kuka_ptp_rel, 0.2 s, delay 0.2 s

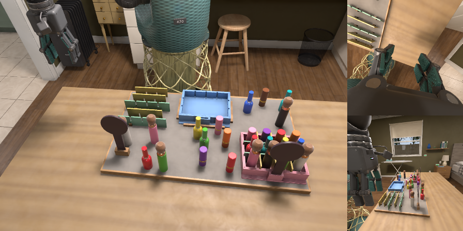R joints 168 6 -20 115 -2 -52 -10, 587 -423 269, 0 0 -100, -16 -99 0, 62. Torso joints 540. Camera 1295 -151 679, -69 6 -72, 13 99 -5

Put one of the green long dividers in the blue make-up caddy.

PTP_REL {A1 -2.56, A2 -5.09, A3 0.49, A4 1.60, A5 7.10, A6 1.92, A7 11.22}
GRIP(18.5)
